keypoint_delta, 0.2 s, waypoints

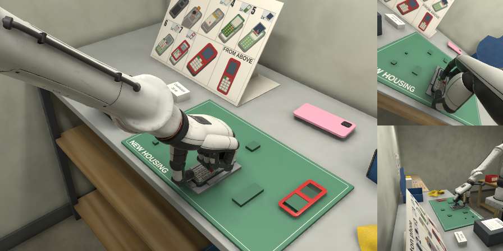R 24 577 603, 4 100 3, 78 -5 63, 22, tips 24 36 154, 24 96 156, 9 63 92, -14 59 82, -31 59 74. Camera 602, 0 60 80, 100 1 0

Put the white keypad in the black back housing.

R500501501512499509489500490t500503499i501496498m500499500r500500500l500500500
